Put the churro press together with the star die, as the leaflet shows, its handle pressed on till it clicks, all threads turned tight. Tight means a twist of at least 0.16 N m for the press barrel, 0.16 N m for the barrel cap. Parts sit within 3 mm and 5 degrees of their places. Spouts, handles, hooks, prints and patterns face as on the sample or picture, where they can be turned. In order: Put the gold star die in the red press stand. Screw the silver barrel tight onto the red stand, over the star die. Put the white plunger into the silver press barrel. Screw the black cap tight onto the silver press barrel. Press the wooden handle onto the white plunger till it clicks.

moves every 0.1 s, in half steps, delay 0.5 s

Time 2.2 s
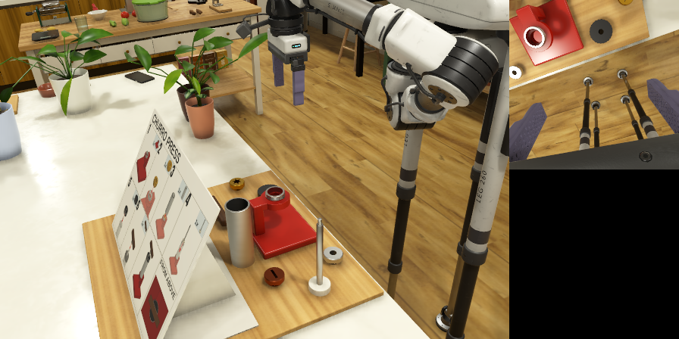C531 R511587475500600500472500596110e578562423

hold
R500494500
R500480500e500482500
R500464500e500464500
R500450500e500452500
R500448500e500452502
R500452500e500454502
R500458500e500458500
R500470500e502462496
R500486500
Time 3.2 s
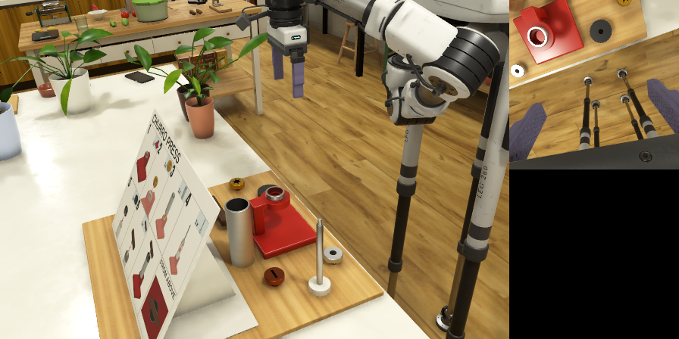C531 R511581475500600500472500596110e578556423

hold
hold
hold
hold
hold
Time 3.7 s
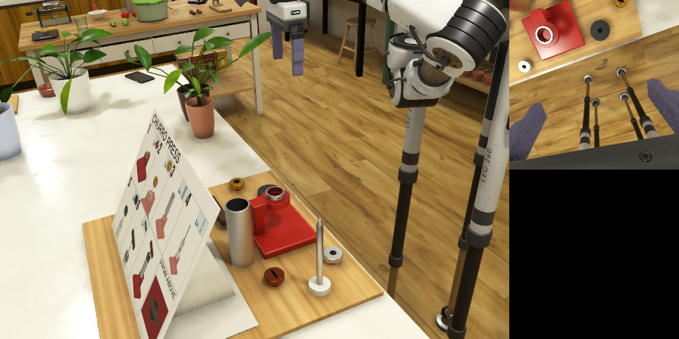C531 R511572475500600500472500596110e578547423

R500498500e482518490
Re466536482
Re462542480
hold
hold
hold
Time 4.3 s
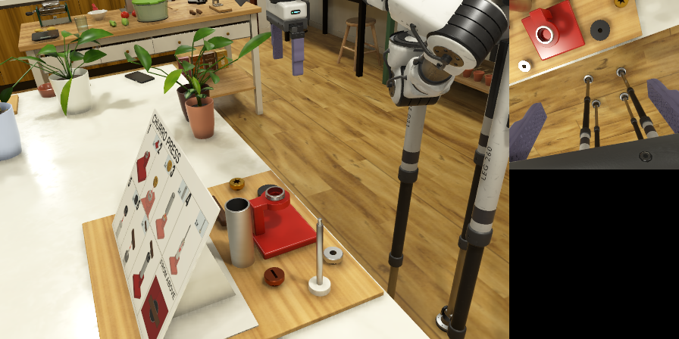C531 R511572475500600500472500596110e579546423

hold
B499496500
B497489500
B495481500
B493475500
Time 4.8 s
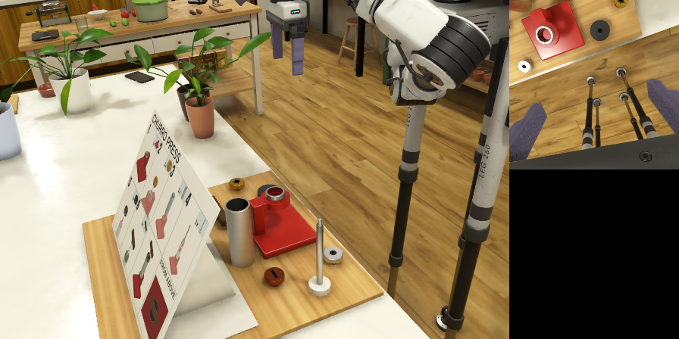C531 R511572475500600500472500596110e572553420

B492469500
B491465500
B490461500
B488458500
B488456501
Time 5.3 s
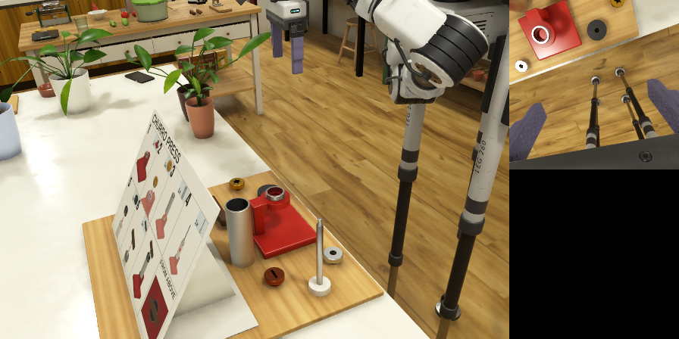C531 R511572480500600501472500596110e572553427

B488457501
B489458500
B489460500
B490463500
B491468500
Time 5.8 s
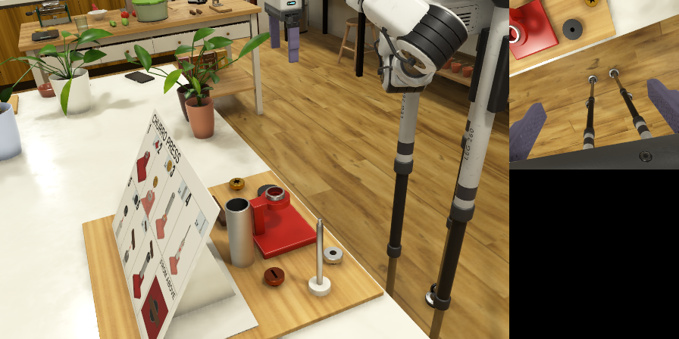C531 R511572497500600501472500596110e572553443

B493474500
B495480500
B497486500
hold
hold
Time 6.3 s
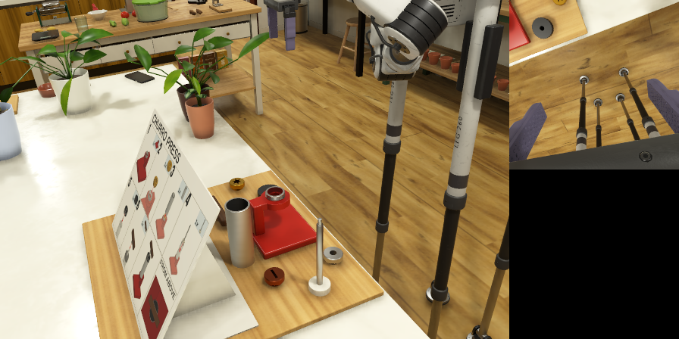C531 R510572521500600500472500596110e572553468

hold
hold
hold
R496510496500492500460
R490522488500480500460
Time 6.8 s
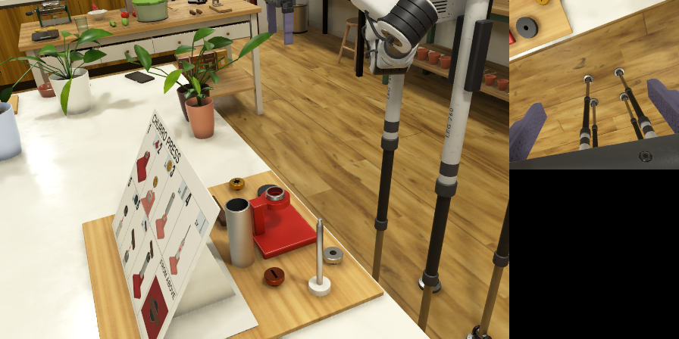C531 R510572529500600500472500596110e571553474

R480542478500458500460
R472560470500440500500
R464576462500426500463e528498498
R462584456500420500500e526494500
R459586454500416502500e506520490
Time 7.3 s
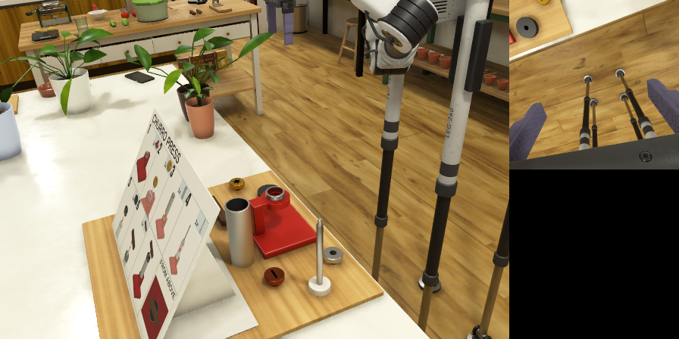C531 R510572528500600500470500595110e572553474

R457586454500414502500e494532484
R457588454500414502500e490528488
R457586454500414500500e484538484
R460586456500414500500e480544484
R458588456500414500500
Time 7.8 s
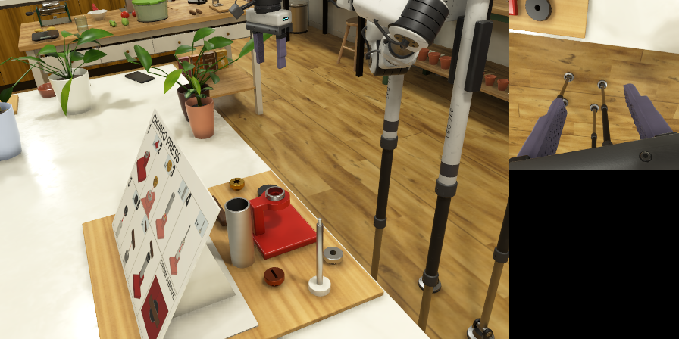C531 R502588520501600500426500567062e577552473

R457588454500414500500
R457586454500414500500
R457586454500414500500
R460586456500416500500
R464578462500422502500
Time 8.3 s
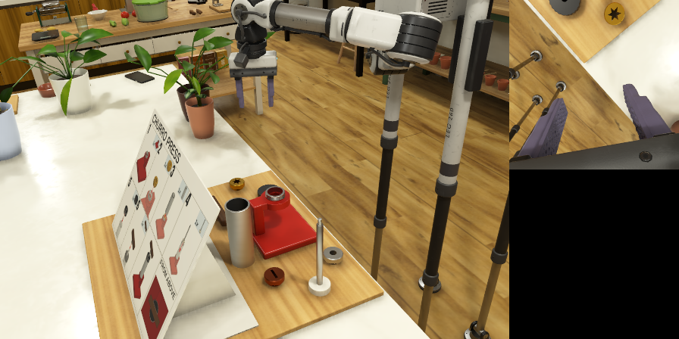C531 R491613507501600500400501491062e572563469

R470568468500434502500
R480550478500452500500
R488536488500466500500
R496520496500480500500
R498510498
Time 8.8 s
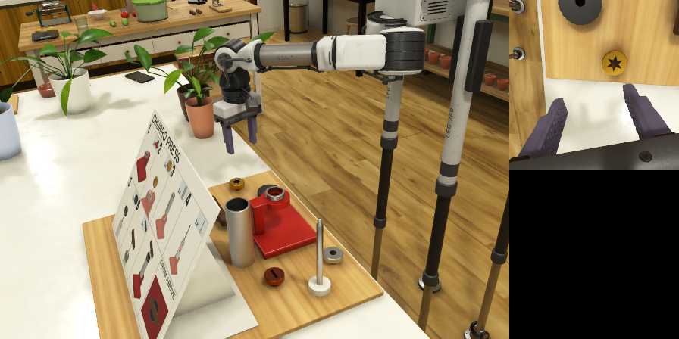C531 R482633497502600500428501430062e567567469

R500504500500498500500
hold
R500500500
hold
hold
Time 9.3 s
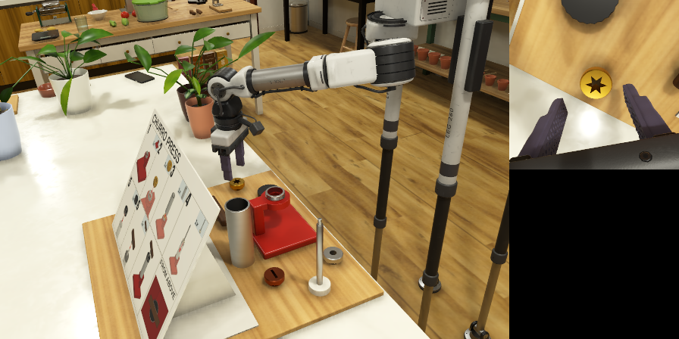C531 R477645492501600501461501408062e563571468

hold
R502508498498500500500
R504520496
R506532496498500502500
R504538496498500502500
R502530498
R500518500
R500506500
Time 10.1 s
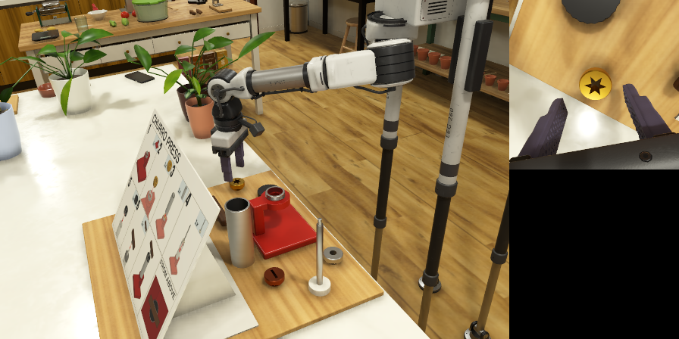C531 R477647491501600500462500407062e563572468

hold
hold
R500500500500500500471
hold
hold
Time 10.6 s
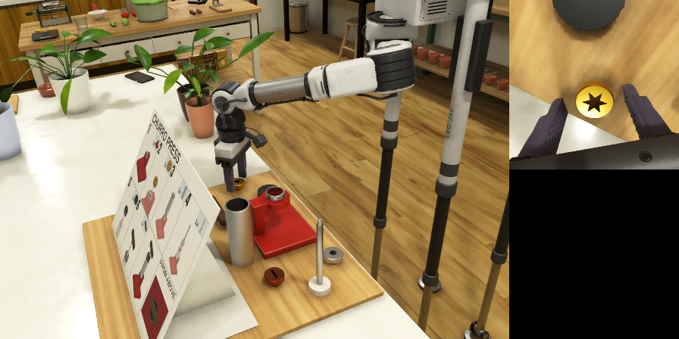C531 R478654491500600499462499407062e563575468

hold
hold
hold
hold
R500500500500500500492
R500494500
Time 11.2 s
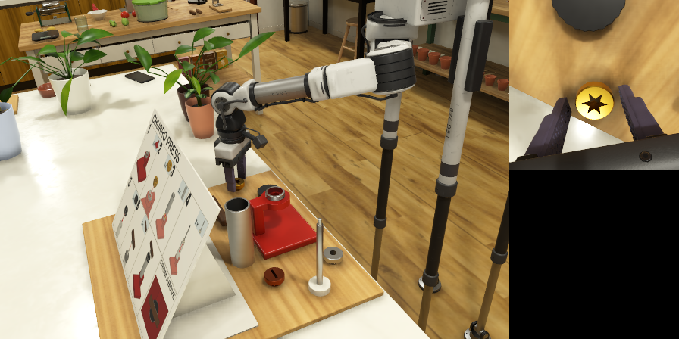C531 R478654491500600499462499407039e563575468

R500482498
R504462490500496500500
R512440478500488500500
R524430458500474500500
R533432436500460500500
R541442420500448500500
R543448412500442500500e556478499
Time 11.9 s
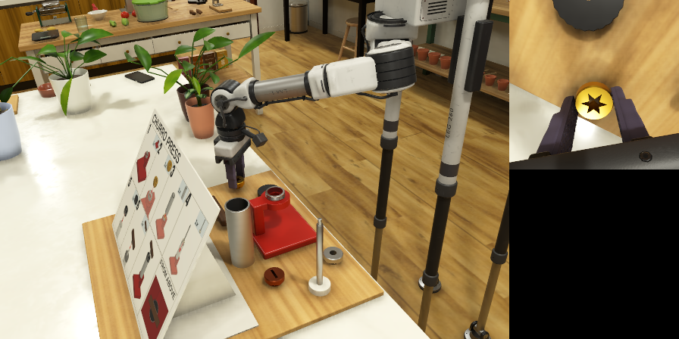C531 R478652490500600499462499407038e564574468

R543450412500442500500e552502493
R545450409500442500500e548504495
R545452409500444500500e542492502
R545452411498444500500e536482506
R541460418498448500500e528504498
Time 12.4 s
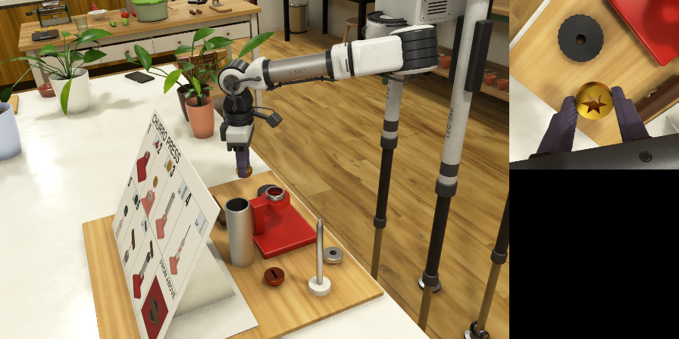C531 R485636476500600499493499400038e574566468

R537476426500454500500e522516494
R527498446500464500500e516514496
R516516468500474500500
R506524488498482500500
R502518496
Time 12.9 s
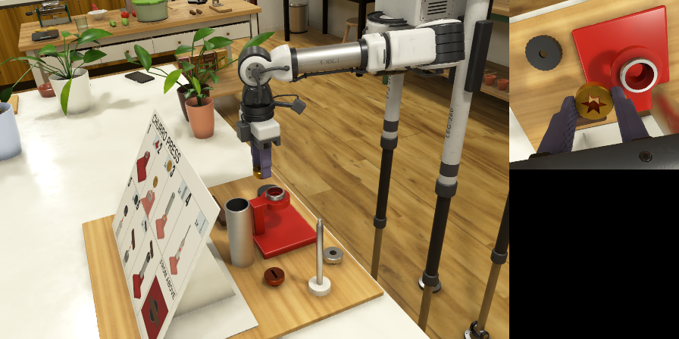C531 R497623453500600499542499409038e586564468

R500508500500496500500
hold
hold
R502506502500500498500
R502510502502500498500
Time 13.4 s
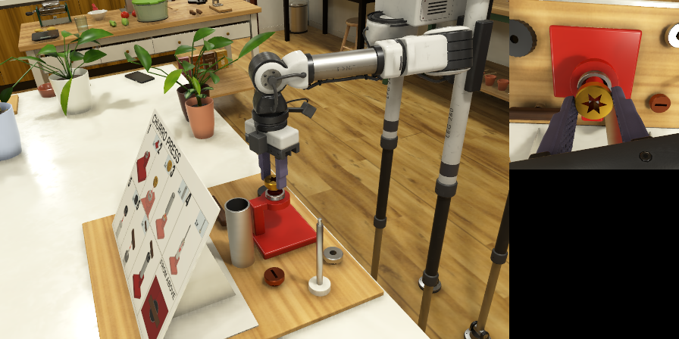C531 R502625443500600498564499423038e590567467

R502514502502502498500
R500514500
R500512500
R500510500
hold
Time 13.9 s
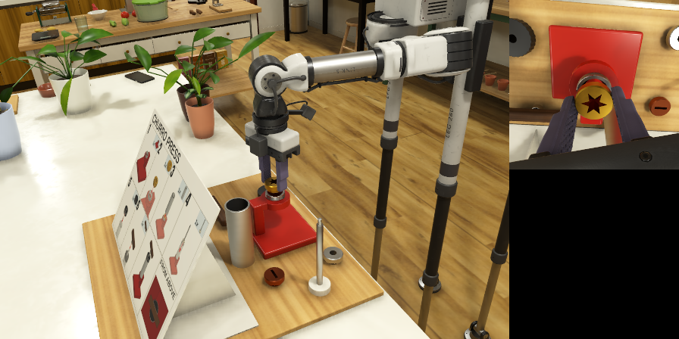C531 R502626444501600499565498424038e590567467

hold
hold
hold
R500500500500500500533
hold
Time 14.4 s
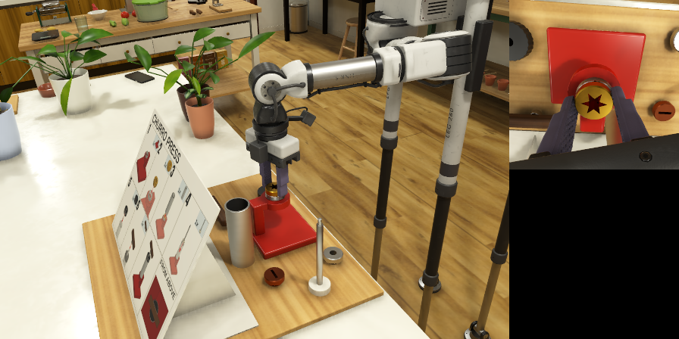C531 R502629444502600500564499423038e589569466

hold
hold
hold
hold
hold
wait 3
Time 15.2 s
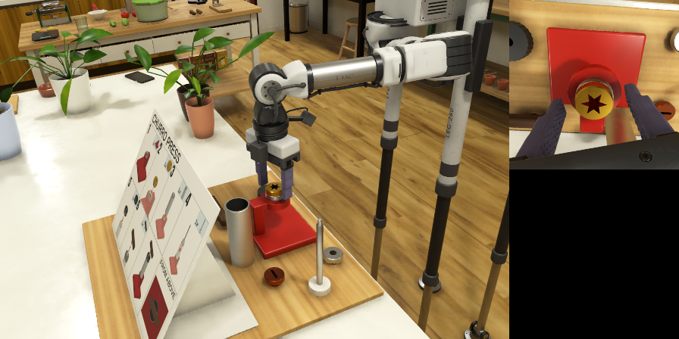C531 R502629444501600500564499423071e590569466

R500498500
R500490500
R498478498500498500500
R490458490500488500500
R482444478500472500500
R470448462500442500500
R459462450500418500500
R451476443500404500500
R447484441500402500500
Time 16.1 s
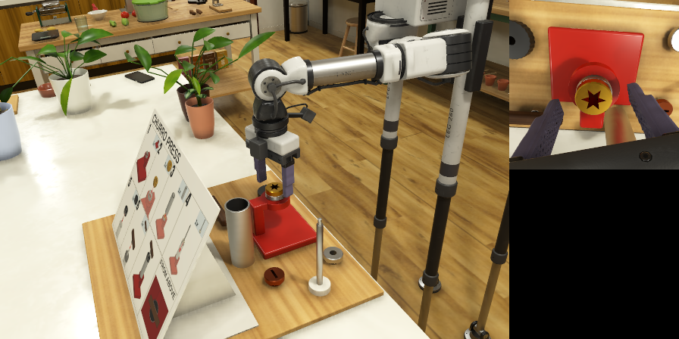C531 R502626443501600500565499424071e589568466

R449492443498408500500
R455496446498416500500
R468504458498434500500
R478510472498454500500
R490512486498474500500
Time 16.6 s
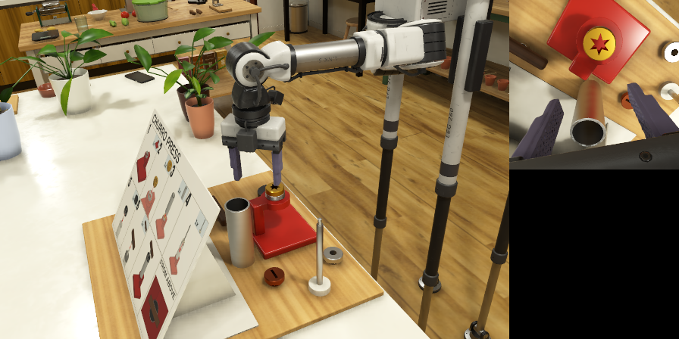C531 R492616432501600500597499476071e577564468

R496508494498486500500
hold
hold
hold
R500500500
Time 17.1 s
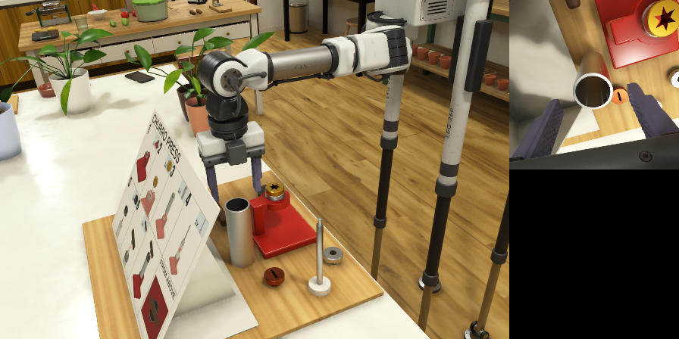C531 R484616422501600500594499534071e560566471

hold
R500504500
R500512500
R502528500
R502544502
R502552502
R500548502
R500534500
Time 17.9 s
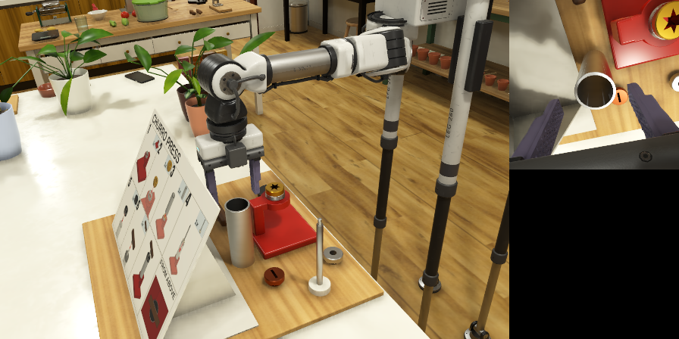C531 R483617422501600499593499537071e559567471

R500520500500500502500
R500510500
hold
hold
hold
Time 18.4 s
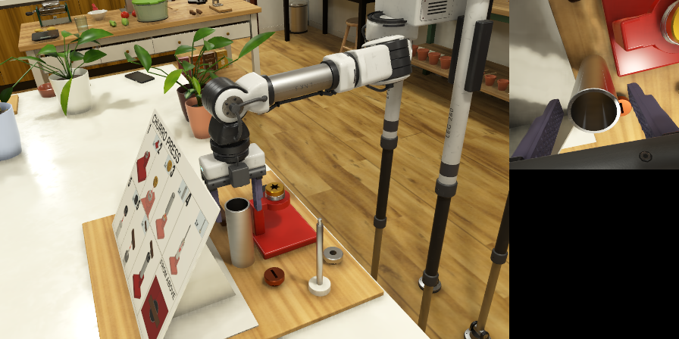C531 R484627422501600499593499537071e561570469

R500500500500500500460
R500500500500500500460
R500500500500500500460
hold
R500500500500500500460
R500500500500500500460
R500500500500500500490
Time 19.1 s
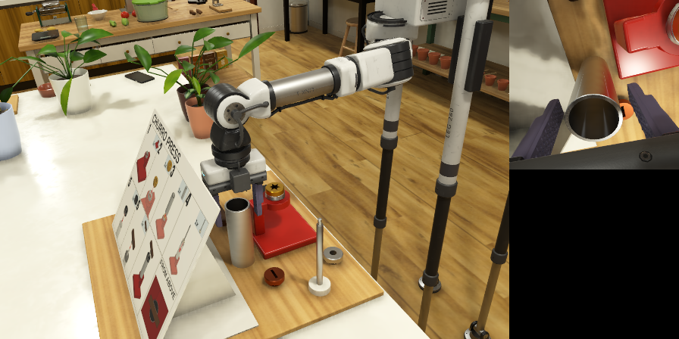C531 R484629422500600499593500537071e562572469

R500500500500500500490
R500494500500500500490
R500482500
R500460500500496500500
R500438500500486500500
R502416502500468500500
R506402506500446500500
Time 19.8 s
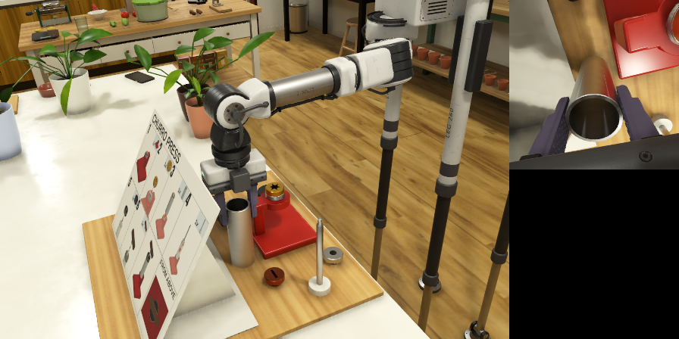C531 R484629422500600499593500537049e562572469

R516400518500430500500
R526406534500424500500
R543426550500424500500e560450505
R555450563500424500500e586472495
R561476569500430500500e594488489
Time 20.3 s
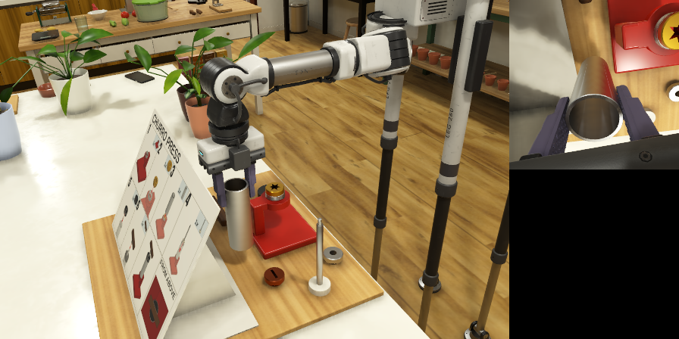C531 R484615422500600499586500551049e560567471

R557492565500438500500e588498491
R545504552500450500500e564512489
R530510536502464500500e540526486
R518510522502478500500e524524488
R510506510500488500500e512512494
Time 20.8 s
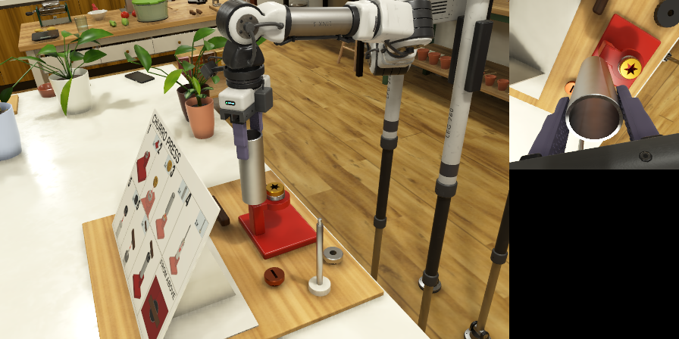C531 R493597433500600498537502593049e571555473

R504504506500494500500
hold
hold
hold
hold
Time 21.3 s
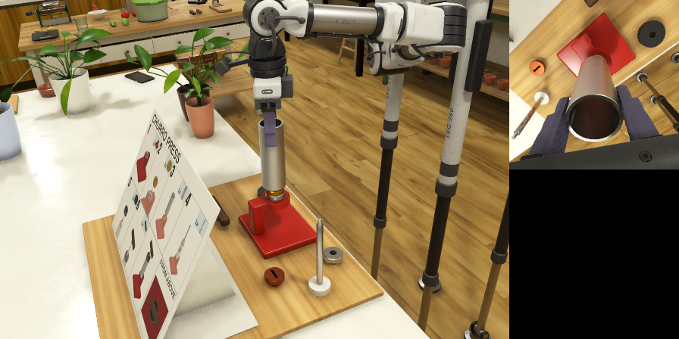C531 R502598443500600498504502600049e587557470

R498504500
R498508498502500500500
R498514498
R500514500
R500516500
R500514500
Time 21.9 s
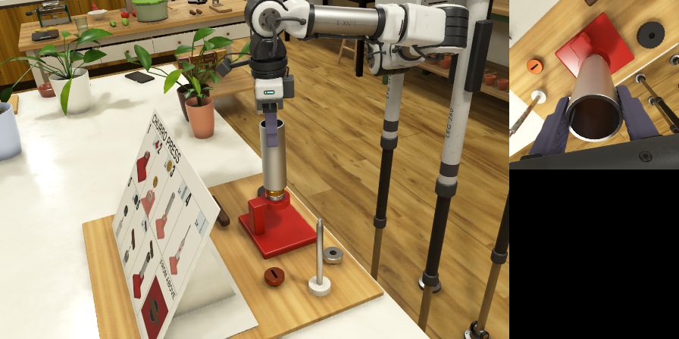C531 R502599444500600498502502600049e587558470

R500512500
R500508500
hold
hold
R500502500500520500500
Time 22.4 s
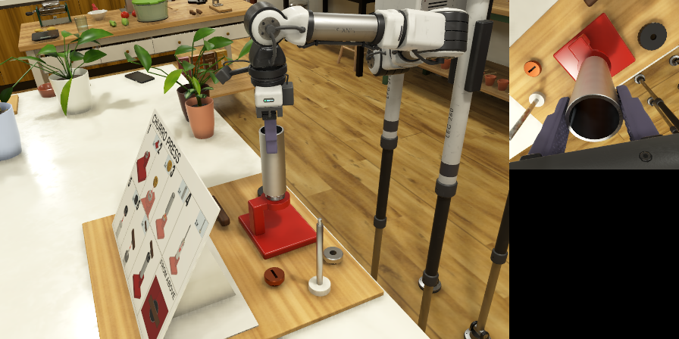C531 R502603444501600499502501600049e587559470

R500502500500544500500
R500502500500572500500
R500502500500594500500
R500502500500612500500
R502502500500620500500
R502502500500624500500
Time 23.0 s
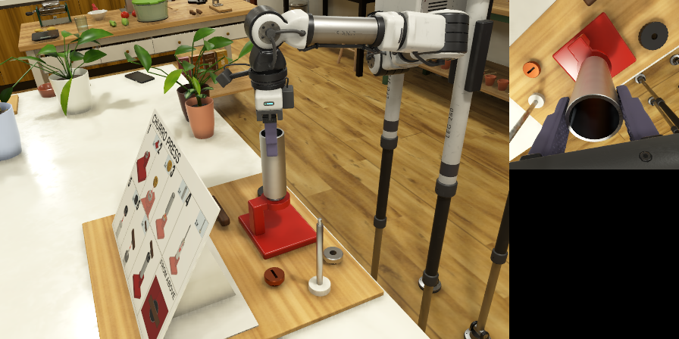C531 R502604444501600499511501599049e588561469

R502502500500626500500
R502502500500626500500
R502502498500626500500e502500500
R502502498500626500500
R502502498500626500500
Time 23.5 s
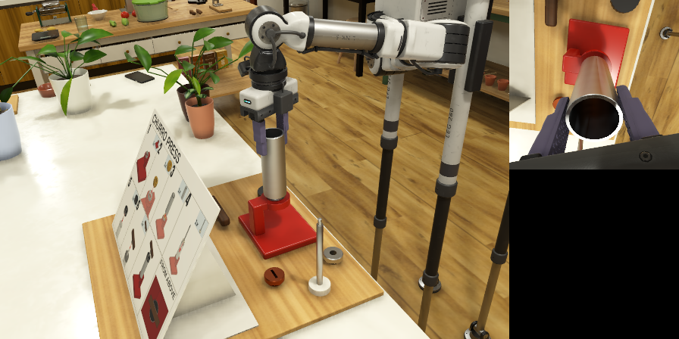C531 R502604444500600500578500563049e587565468

R502502498500626500500e498506498
R502502498500626500500e500492502
R502502498500626500500
R502502498500626500500
R500502498500626498500e500496502
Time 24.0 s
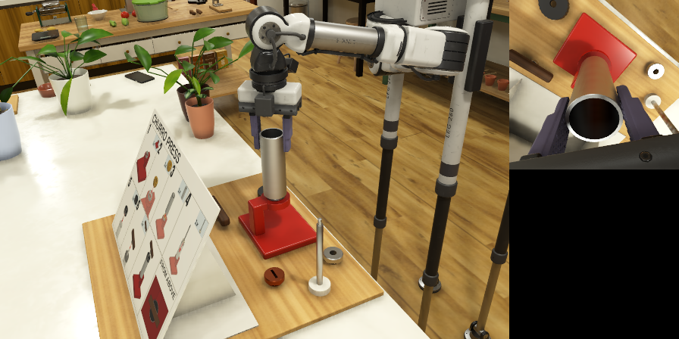C531 R502604444501600500591500459049e587567467

R500502498500626500500
R500502496498626500500
R500502498498626500500e502502500
R500502498498626500500e502486504
R500502498498626500500
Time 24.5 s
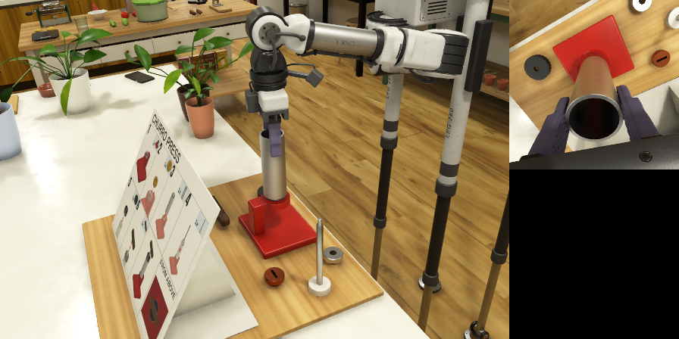C531 R502604444501600500494500400049e587568466

R500502498498626500500
R500502498498626500500e500498500
R500502498500626500500e504488504
R500502498500624500500
R500502498500616500500
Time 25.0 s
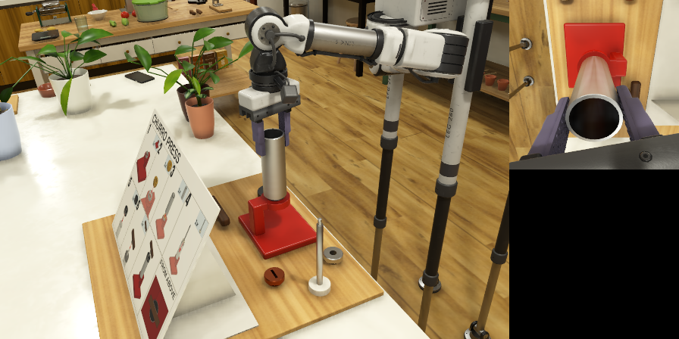C531 R502604444501600500408501460049e587568467

R500502498500604500500
R500502498500580500500
R500502498500556500500
R500502498500528500500
R500500498500510500500
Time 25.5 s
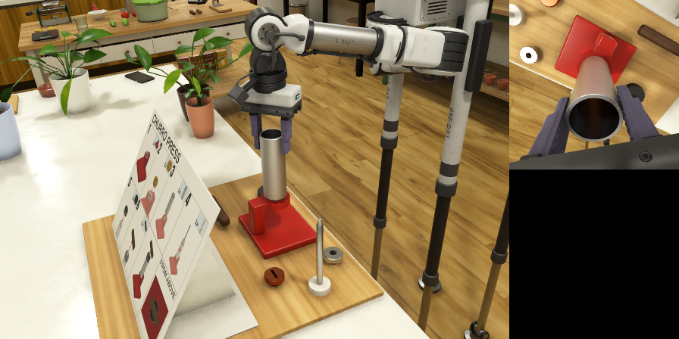C531 R502604444501600499416501554049e587568467

hold
hold
R500502498500498500513
R500502498500496500500
R500502498500492500500
